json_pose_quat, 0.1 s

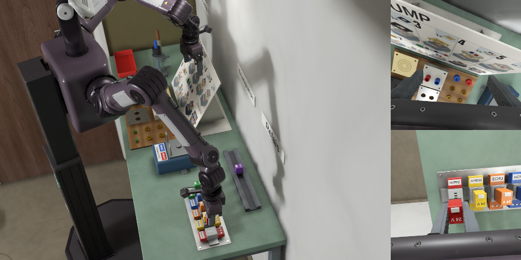R 229 -592 108, -8 3 -100, 27 96 1, 21. L 512 25 267, 0 0 -100, 0 -100 0, 110. Base. Camera -224 -1525 1451, 31 67 -67, 88 -48 -7
{"right": {"position": [0.229, -0.592, 0.108], "rotation": [0.040, -0.138, -0.990, -0.008], "gripper": 0.021}, "left": {"position": [0.512, 0.025, 0.267], "rotation": [0.001, -1.000, 0.000, 0.001], "gripper": 0.110}, "base": [0.000, 0.000, 0.000]}

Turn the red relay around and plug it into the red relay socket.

{"right": {"position": [0.229, -0.591, 0.081], "gripper": 0.000}}
